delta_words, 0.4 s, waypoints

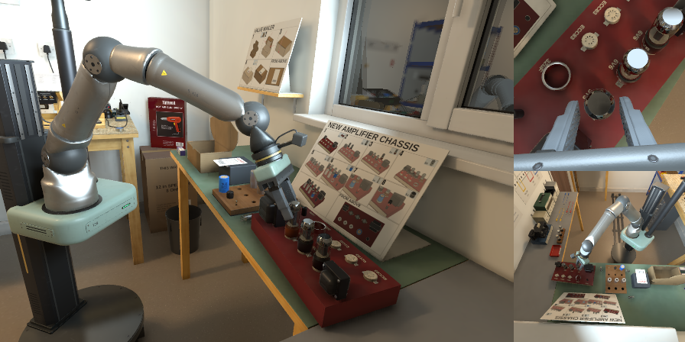R 95 293 587, 45 87 -21, -40 -1 -91, 42. Base. Camera 411, 2 33 94, 100 -6 0

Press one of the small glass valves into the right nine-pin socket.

R left 56 up 56 away 55 tipnear 7 ccw 14 tipleft 19 B500500500
